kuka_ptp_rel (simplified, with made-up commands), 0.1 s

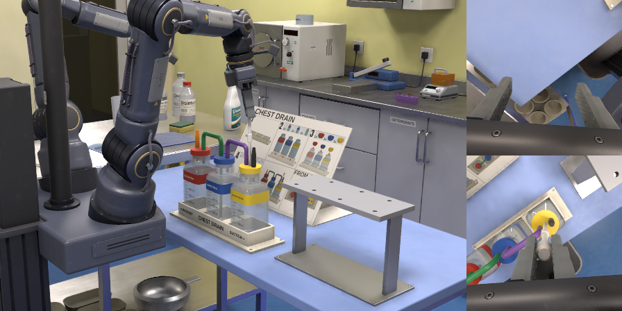R joints -5 -1 11 104 -28 76 51, 386 -235 1199, 16 -10 -98, -50 -87 0, 16. L joints 8 5 14 105 -22 73 -34, 381 254 1142, 0 -1 -100, -72 -69 1, 74. Torso joints 589. Base. Camera -694 -1498 1534, 61 75 -26, 78 -63 1

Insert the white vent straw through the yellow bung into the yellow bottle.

R: PTP_REL {A1 0.22, A2 0.51, A3 -0.25, A4 1.49, A5 -0.41, A6 -1.95, A7 0.61}
R: GRIP(9.2)
